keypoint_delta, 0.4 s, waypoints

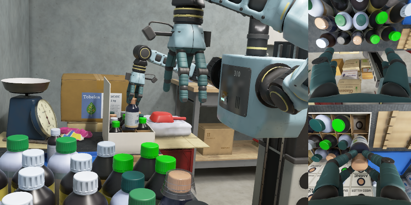R -82 252 1401, -14 99 -3, 24 0 -97, 9, tips 20 -12 130, 19 13 130, -19 13 130, -19 -13 130. L 65 89 652, 0 100 0, -21 0 98, 112, tips 19 66 131, 19 -66 131, -19 -66 131, -19 66 131. Base. Camera 1226, 1 18 98, 100 -6 0

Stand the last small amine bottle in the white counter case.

R495554499504501492500501508t499507497i500487494m500489495r500512495 L500500500500500500500500500
